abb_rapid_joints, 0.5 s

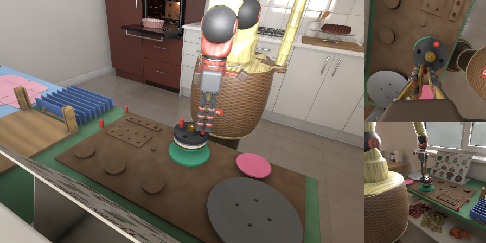R joints -4 6 40 107 0 27 77, 471 31 143, 0 0 -100, -96 -29 0, 12. Torso joints 254. Camera 998 178 483, -78 -33 -53, -43 90 7
MoveAbsJ [-3.7,6.2,40.0,106.9,0.5,26.8,76.5], vmax, fine, tool0;
g_MoveTo 11.9;
Set_torso [254.5];

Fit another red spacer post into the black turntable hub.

MoveAbsJ [-3.7,6.7,40.5,106.7,0.6,26.0,76.4], vmax, fine, tool0;
g_MoveTo 7.2;
